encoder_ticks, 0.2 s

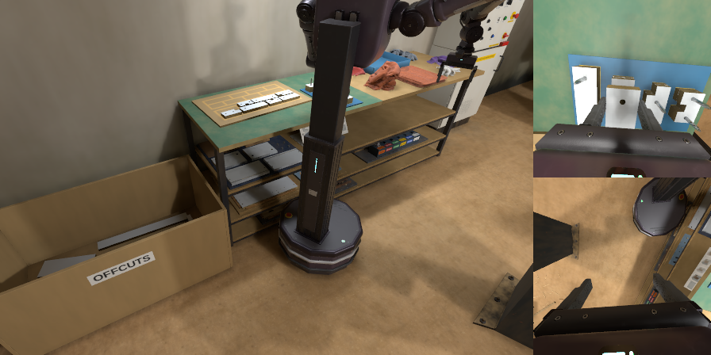R joints 15 119 -31 131 -61 13 123, 301 -413 1137, 0 0 -100, 0 100 0, 110. L joints 26 4 -3 69 44 -97 113, 564 285 956, 0 0 -100, -43 -91 0, 54. Torso joints 911. Base. Camera -1300 -498 1635, 65 46 -61, 57 -82 0
2214,3407,1700,3539,1353,2193,3444,110,2346,2091,2010,2835,2548,943,3328,54,911,0,0,2048

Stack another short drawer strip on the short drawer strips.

2215,3407,1700,3539,1354,2193,3444,110,2344,2090,2011,2835,2548,945,3327,44,911,0,0,2048
